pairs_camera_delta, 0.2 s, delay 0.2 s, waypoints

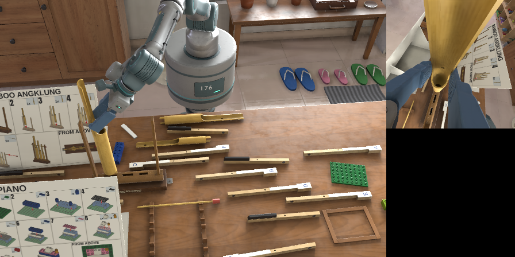R -299 -37 1253, -68 54 50, -7 -73 68, 40. Base. Camera 1959, -1 -69 -73

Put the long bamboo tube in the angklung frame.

position x=-1 y=+1 z=+1 rotation rx=-0.1 ry=+0.0 rz=+0.0 grip=-39 | base forward=+0 left=+1 turn_left=+0.0
